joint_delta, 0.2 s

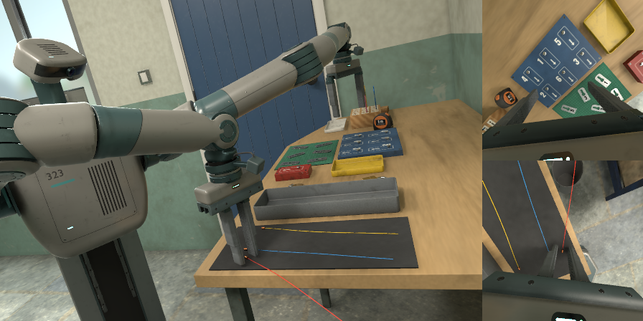R joints 109 -10 -103 92 -72 74 -86, 456 200 819, 0 0 -100, 8 -100 0, 26. L joints 115 52 68 62 77 99 63, 162 907 946, 0 0 -100, 0 -100 0, 128. Torso joints 521. Camera 1046 -113 1185, -83 50 -25, 55 80 -22

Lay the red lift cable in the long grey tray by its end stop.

R500499500499501501499493
